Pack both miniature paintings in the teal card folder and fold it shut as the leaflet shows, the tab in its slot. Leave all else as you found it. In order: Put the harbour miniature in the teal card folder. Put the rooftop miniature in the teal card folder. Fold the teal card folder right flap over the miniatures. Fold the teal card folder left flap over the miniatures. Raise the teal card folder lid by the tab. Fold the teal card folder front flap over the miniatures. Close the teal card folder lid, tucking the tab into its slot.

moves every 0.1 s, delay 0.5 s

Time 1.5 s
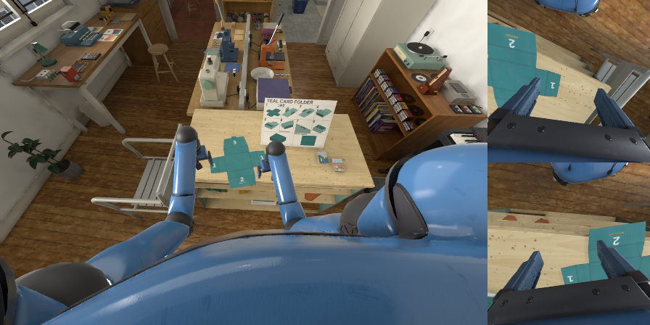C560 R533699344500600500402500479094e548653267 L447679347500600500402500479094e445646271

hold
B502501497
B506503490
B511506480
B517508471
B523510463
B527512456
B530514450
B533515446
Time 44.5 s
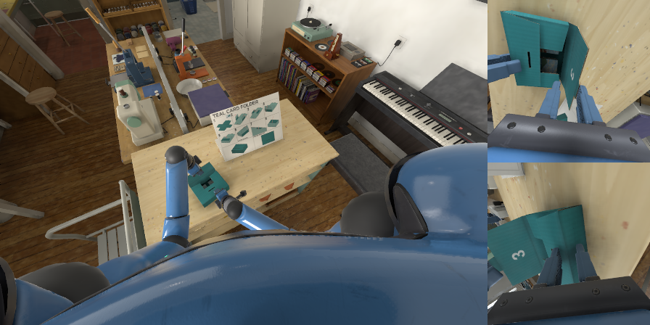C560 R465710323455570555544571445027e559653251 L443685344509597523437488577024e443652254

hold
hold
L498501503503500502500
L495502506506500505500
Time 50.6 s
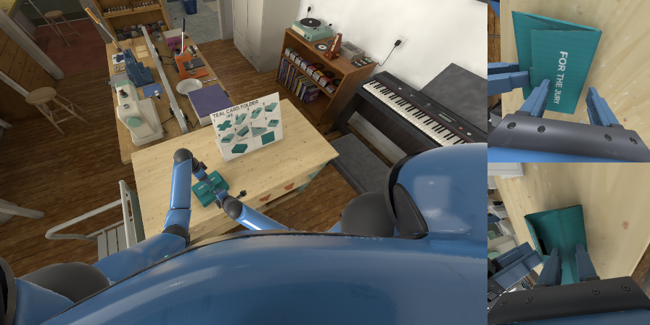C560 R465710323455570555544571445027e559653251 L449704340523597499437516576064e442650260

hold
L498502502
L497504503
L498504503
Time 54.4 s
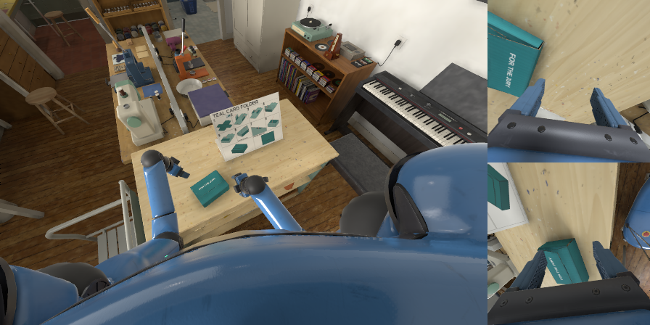C560 R492692327470588536542546422080e560652244 L418692345510596526414495551080e437651256

hold
hold
hold
hold
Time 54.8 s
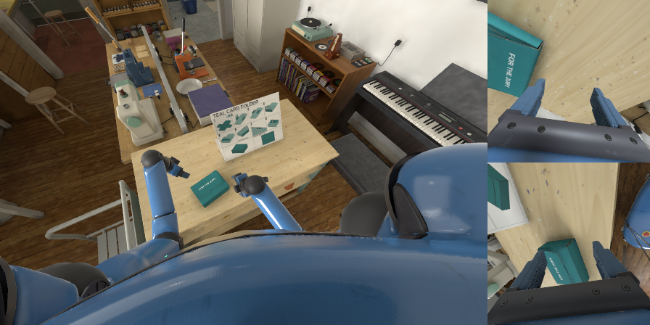C560 R492692327470588536542546422080e560652244 L418692345510596526414495552080e437651255

hold
hold
hold
hold
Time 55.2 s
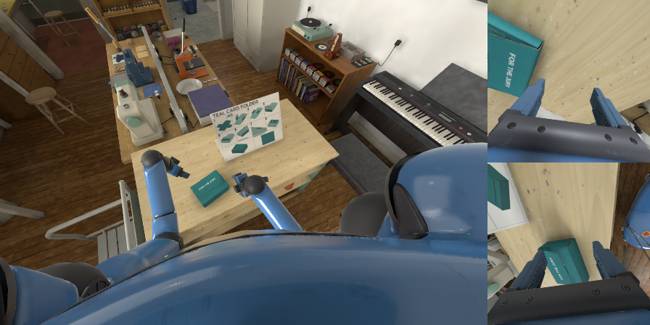C560 R492692327470588536542546422080e560652244 L418692345510596526414495552080e437651255

hold
hold
hold
hold
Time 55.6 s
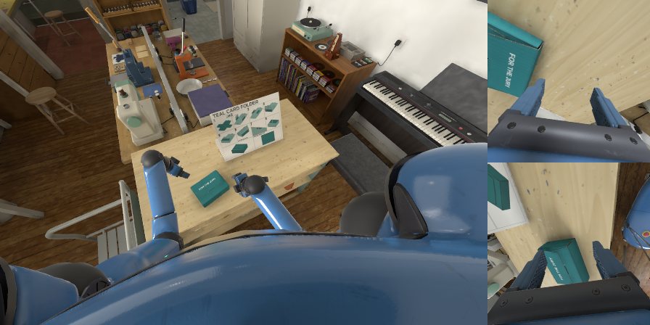C560 R492692327470588536542546422080e560652244 L418692345510596526414495552080e437651255

done
